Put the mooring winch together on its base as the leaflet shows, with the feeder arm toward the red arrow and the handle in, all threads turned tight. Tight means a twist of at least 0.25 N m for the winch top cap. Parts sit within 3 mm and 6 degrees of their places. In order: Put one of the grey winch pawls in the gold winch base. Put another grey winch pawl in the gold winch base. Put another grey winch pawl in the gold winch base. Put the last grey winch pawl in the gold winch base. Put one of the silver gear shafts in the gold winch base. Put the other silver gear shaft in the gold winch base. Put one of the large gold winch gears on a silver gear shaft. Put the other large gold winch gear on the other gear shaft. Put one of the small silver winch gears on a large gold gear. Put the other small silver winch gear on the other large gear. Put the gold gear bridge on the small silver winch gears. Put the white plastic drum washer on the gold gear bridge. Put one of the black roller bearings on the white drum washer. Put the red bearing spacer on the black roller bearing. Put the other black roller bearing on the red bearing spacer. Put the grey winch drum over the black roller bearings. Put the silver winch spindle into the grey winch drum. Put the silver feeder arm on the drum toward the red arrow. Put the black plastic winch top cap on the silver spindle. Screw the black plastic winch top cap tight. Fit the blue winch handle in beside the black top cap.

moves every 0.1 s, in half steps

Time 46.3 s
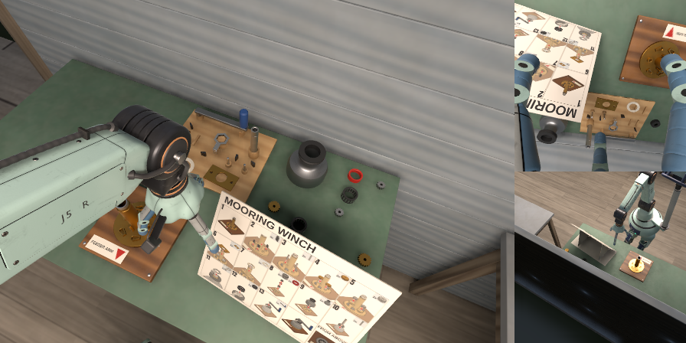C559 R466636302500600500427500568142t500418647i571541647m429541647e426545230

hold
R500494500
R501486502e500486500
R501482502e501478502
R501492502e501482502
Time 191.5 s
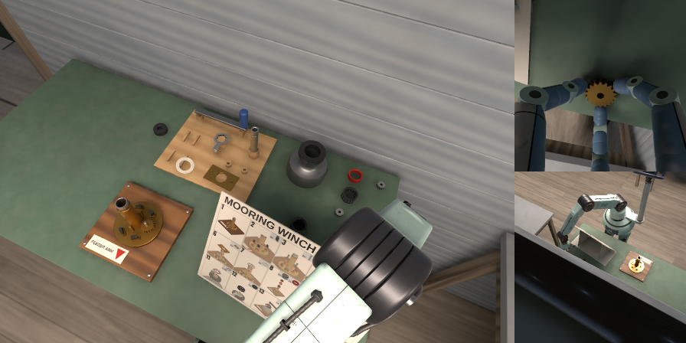C559 R582711304503600493561504579035t500474646i523513647m478513647e533586271

Rt500504500i496498500m504497500
Rt500501500i499500500m501499500
Rt500503499i495497498m505497498
Rt500506497i491495496m509495496
hold
R500498500
R500486500
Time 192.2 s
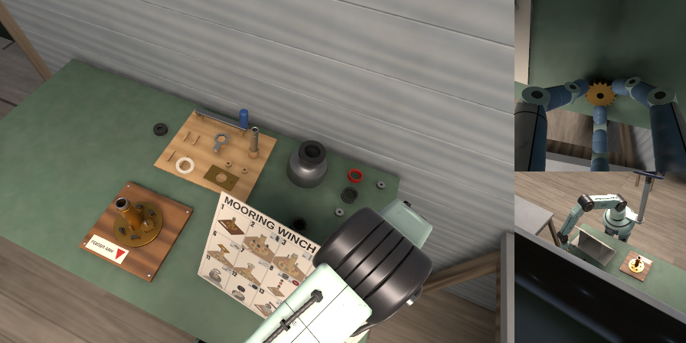C559 R582711304503600493561504579032t500476646i521512646m480511647e533586271

R500474500i492496497
R500470500
R500472500
R500484500
hold
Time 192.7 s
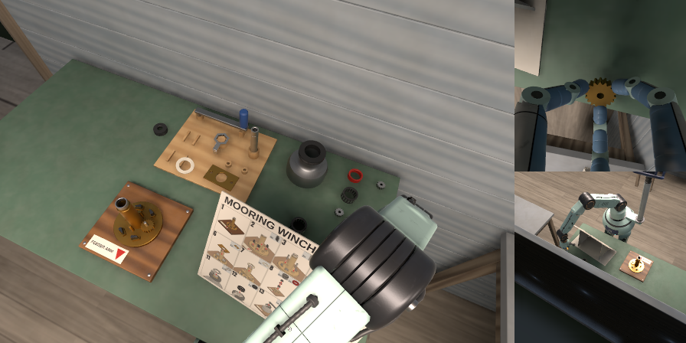C559 R582705304503600493561504579032t500476646i521512646m480512647e531582269

hold
R483484523500498500500
R466466547500494500500
R454454564500490500500
R447450572500490502500
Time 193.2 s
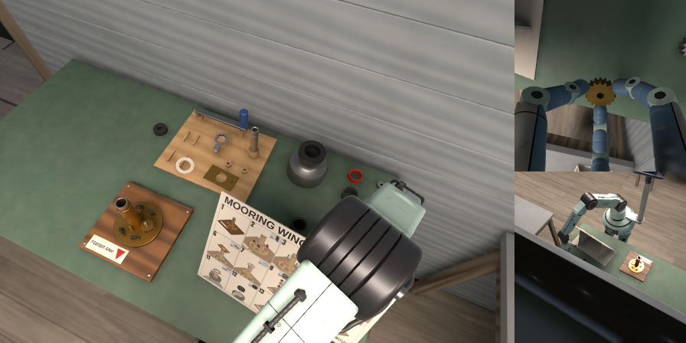C559 R576699313503600493558504581032t500476646i521512646m480512647e526579272

R444446577500490502500
R443446579500490502500
R442446577500490500500
R444446575502490500500
R444444577502490501500
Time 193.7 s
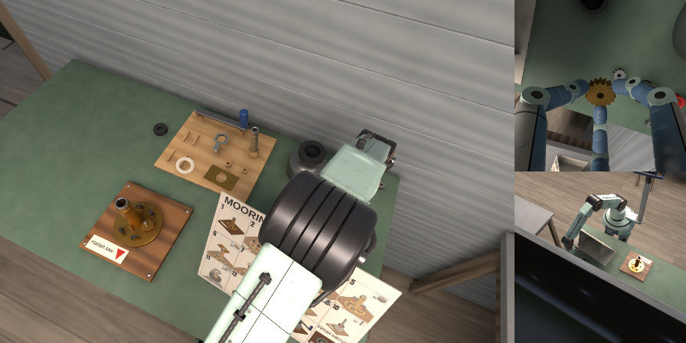C559 R560684335504600494550503587032t500476646i521512646m480512647e515576278

R444446575500490502500
R436450570500488502500
R429452566500488502500
R422452560500488500500
R413456549502488500500
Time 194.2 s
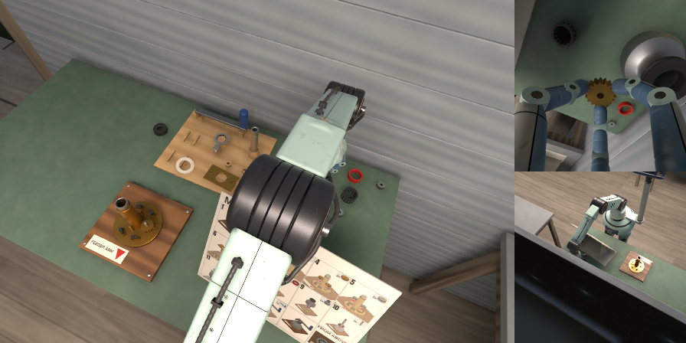C559 R542670354504600494540504592032t500476646i521512646m480512647e505576283

R404462539502486501500
R401468525500486502500
R394476513500488500500
R391482501500488500500
R391488491500488502500
